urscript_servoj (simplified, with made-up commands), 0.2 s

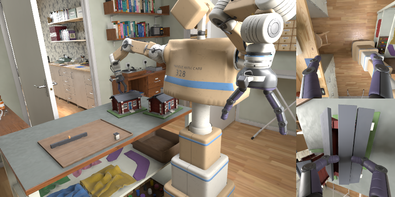R joints 27 106 -99 55 -42 68 153, -2 -693 140, 5 37 -93, -14 -92 -38, 27, tips 0 -23 130, 0 21 131. L joints 128 -13 110 85 84 37 -68, 407 390 338, 0 0 -100, 0 -100 0, 126, tips 0 75 146, 0 -74 147. Torso joints 568. Base. Camera 950 559 575, -67 -68 -30, -70 71 -5
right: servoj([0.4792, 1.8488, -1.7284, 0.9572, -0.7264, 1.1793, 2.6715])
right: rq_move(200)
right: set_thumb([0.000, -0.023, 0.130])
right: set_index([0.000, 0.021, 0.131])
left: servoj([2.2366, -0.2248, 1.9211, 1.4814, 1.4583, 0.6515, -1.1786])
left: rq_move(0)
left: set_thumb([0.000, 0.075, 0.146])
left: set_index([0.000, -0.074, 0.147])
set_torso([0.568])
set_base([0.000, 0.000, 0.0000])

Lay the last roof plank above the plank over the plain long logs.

right: servoj([0.4774, 1.8454, -1.7286, 0.9528, -0.7255, 1.1806, 2.6720])
right: rq_move(229)
right: set_thumb([0.000, -0.016, 0.127])
right: set_index([0.000, 0.010, 0.126])
set_base([0.000, 0.000, 0.0001])
